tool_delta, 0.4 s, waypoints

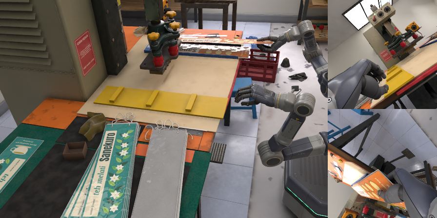R 447 756 1575, -95 -17 26, -19 98 -5, 0, tips 16 42 124, 22 55 125, 4 53 125, -12 50 120, -28 51 109. L 248 748 1035, -68 64 35, 57 76 -29, 17, tips 15 -31 124, 21 -63 125, 4 -63 125, -12 -64 122, -27 -65 109. Base. Camera 1580, -5 59 80, 100 9 0

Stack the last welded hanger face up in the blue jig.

R489503504500500500500t500517493i499489495m500496498r500499499l500500500 L500500500500500500501t500499500i500499500r500500500l500500500 B500500500
